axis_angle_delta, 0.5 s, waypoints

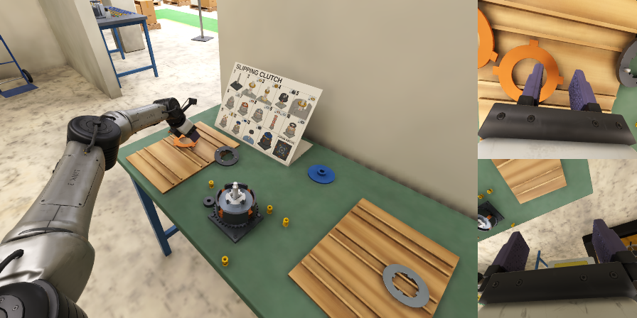R 534 1 437, 0 0 -100, 0 -100 0, 94. L 444 844 64, 47 13 -87, 26 -97 0, 40. Base. Camera 204 72 613, 39 65 -65, 86 -52 0

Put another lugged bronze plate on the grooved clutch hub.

right position: 0.0 0.0 0.0
left position: 0.2 0.0 -2.9; rotation: -0.90 0.10 -0.41 1.1
base: 0.0 0.0 0.0
